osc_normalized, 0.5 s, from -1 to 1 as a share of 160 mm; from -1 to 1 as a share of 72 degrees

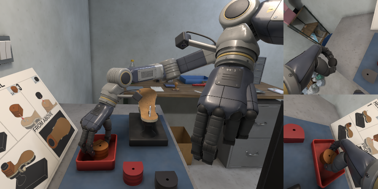R 629 41 910, 0 0 -100, 64 77 0, 50, tips 15 13 124, 24 77 125, 6 78 125, -10 43 56, -22 42 51. L 404 293 1079, 0 0 -100, -53 -85 0, 31, tips 15 -24 124, 24 -69 125, 7 -70 125, -10 -43 56, -22 -42 51. Base. Camera 538 547 1252, -8 -95 -31, -100 7 4

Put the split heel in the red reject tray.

[0.000, -0.001, -0.005, -0.002, 0.002, 0.002, -0.29, -0.001, -0.113, 0.007, 0.004, 0.081, 0.004, 0.001, 0.079, 0.008, 0.001, -0.009, 0.009, 0.000, 0.000, 0.000, 0.000, 0.000, 0.000, 0.000, 0.000, 0.000, 0.67, 0.000, 0.000, 0.000, 0.000, 0.000, 0.000, 0.000, 0.000, 0.000, 0.000, 0.000, 0.000, 0.000, 0.000, 0.000, 0.000, 0.000, 0.000]
